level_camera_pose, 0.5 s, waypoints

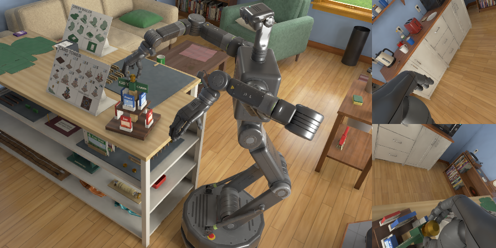R -210 876 1533, 0 100 1, -97 1 -23, 29, tips 16 25 124, 24 69 126, 6 70 125, -10 40 66, -22 39 59. L 54 767 973, 0 100 0, 89 0 45, 96, tips 15 12 123, 21 -106 124, 4 -106 125, -13 -107 122, -28 -104 102. Base. Camera 1183, 4 60 80, 100 -7 0
R447719633500600501403501477029t500500500i500500500m500500500r500500500l500500500 L513692493500600500589500545096t500500500i500500500m500500500r500500500l500500500 B500500500

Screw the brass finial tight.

R447719633500600500458500409010t500506499i500495499m500495499l501500500
